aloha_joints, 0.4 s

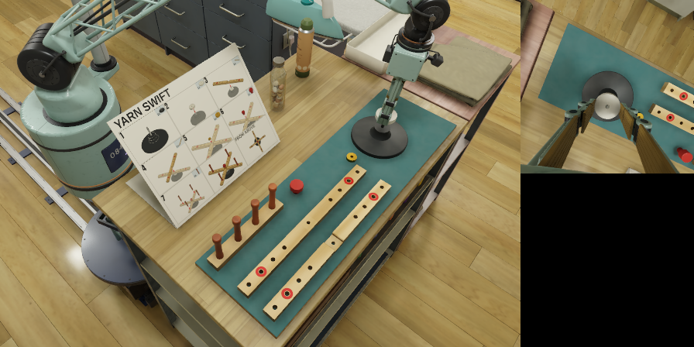R joints -20 53 64 1 65 20, 938 338 138, -5 0 -100, -1 -100 0, 61. Torso joints 254. Base. Camera 951 -652 995, -25 56 -79, 92 40 0
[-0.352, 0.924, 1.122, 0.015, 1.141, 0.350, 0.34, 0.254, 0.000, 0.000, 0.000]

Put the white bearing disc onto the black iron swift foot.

[-0.353, 0.922, 1.136, 0.009, 1.122, 0.354, 0.29, 0.254, 0.000, 0.000, 0.000]
